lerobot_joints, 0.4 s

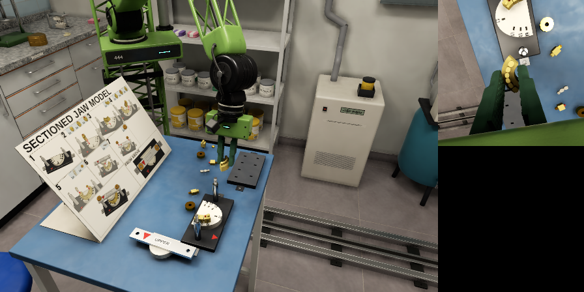R joints -11 54 89 -23 29 68, 991 130 996, 20 -16 -97, -61 -79 0, 19. Torso joints 816. Base. Camera 1601 -105 1513, -77 28 -57, 34 94 -1
{"j1.pos": -10.8, "j2.pos": 53.6, "j3.pos": 89.1, "j4.pos": -23.0, "j5.pos": 29.4, "j6.pos": 67.9, "grip.pos": 18, "t1.pos": 815.6, "forward.pos": 0.0, "left.pos": 0.0, "turn_left.pos": 0.0}

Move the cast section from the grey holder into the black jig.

{"j1.pos": -7.4, "j2.pos": 59.1, "j3.pos": 81.0, "j4.pos": -21.0, "j5.pos": 30.9, "j6.pos": 62.4, "grip.pos": 0, "t1.pos": 815.6, "forward.pos": 0.0, "left.pos": 0.0, "turn_left.pos": 0.0}
